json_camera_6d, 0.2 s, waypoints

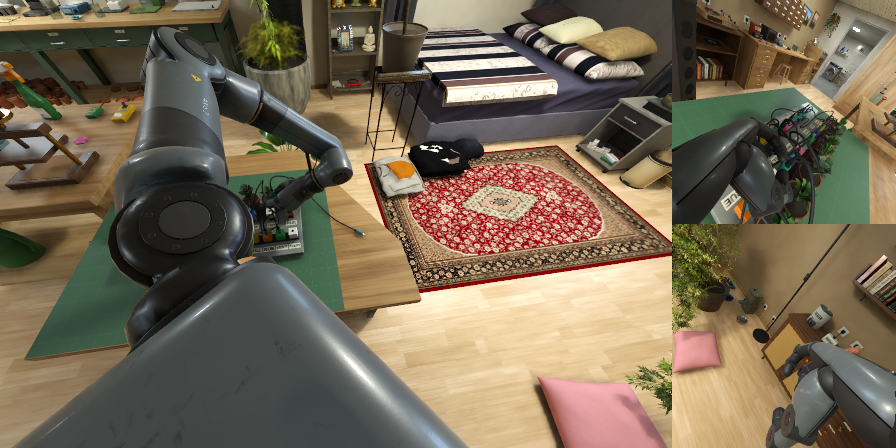R 480 235 236, -1 59 81, 58 66 -47, 28, tips 17 16 108, 27 77 109, 6 44 75, -13 40 67. L -190 -90 671, -70 -11 71, 46 -82 33, 0, tips 16 -36 107, 25 -58 109, 6 -45 63, -14 -43 56. Base. Head 43 54. Camera 626, 0 -58 -81
{"right": {"position": [0.480, 0.235, 0.236], "rotation": [0.816, -0.465, 0.344, 0.578, 0.663, -0.475], "gripper": 0.028, "thumb": [0.017, 0.016, 0.108], "index": [0.027, 0.077, 0.109], "middle": [0.006, 0.044, 0.075], "ring": [-0.013, 0.040, 0.067]}, "left": {"position": [-0.190, -0.090, 0.671], "rotation": [-0.544, -0.556, -0.628, 0.465, -0.823, 0.327], "gripper": 0.000, "thumb": [0.016, -0.036, 0.107], "index": [0.025, -0.058, 0.109], "middle": [0.006, -0.045, 0.063], "ring": [-0.014, -0.043, 0.056]}, "base": [0.000, 0.000, 0.000], "head": [0.752, 0.951]}

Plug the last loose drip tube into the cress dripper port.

{"right": {"position": [0.480, 0.236, 0.236], "rotation": [0.816, -0.465, 0.344, 0.579, 0.663, -0.475], "gripper": 0.028, "thumb": [0.017, 0.016, 0.108], "index": [0.026, 0.077, 0.108], "middle": [0.006, 0.044, 0.075], "ring": [-0.013, 0.040, 0.067]}, "left": {"position": [-0.204, -0.086, 0.682], "rotation": [-0.543, -0.555, -0.630, 0.464, -0.824, 0.325], "gripper": 0.000, "thumb": [0.018, -0.041, 0.104], "index": [0.025, -0.051, 0.105], "middle": [0.006, -0.045, 0.063], "ring": [-0.013, -0.043, 0.056]}, "base": [0.000, 0.000, 0.000], "head": [0.751, 0.951]}
